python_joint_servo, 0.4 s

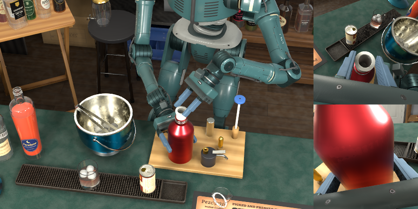R joints 26 -2 -35 75 -139 26 -29, 587 111 83, 65 71 -26, 73 -68 0, 90. L joints 54 35 -41 104 -125 71 11, 579 106 252, 60 -47 -65, -62 -79 0, 40. Torso joints 372. Base. Camera 1748 482 1467, -67 -27 -70, -36 93 -1
right.servo_j([0.460, -0.041, -0.615, 1.304, -2.420, 0.454, -0.504])
right.gripper.move(0.090)
left.servo_j([0.943, 0.608, -0.719, 1.821, -2.177, 1.236, 0.189])
left.gripper.move(0.040)
torso.move(0.372)
base.move(0.000, 0.000, 0.000)

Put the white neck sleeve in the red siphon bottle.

right.servo_j([0.460, -0.040, -0.614, 1.303, -2.418, 0.454, -0.503])
right.gripper.move(0.084)
left.servo_j([0.921, 0.610, -0.725, 1.819, -2.189, 1.214, 0.184])
left.gripper.move(0.034)
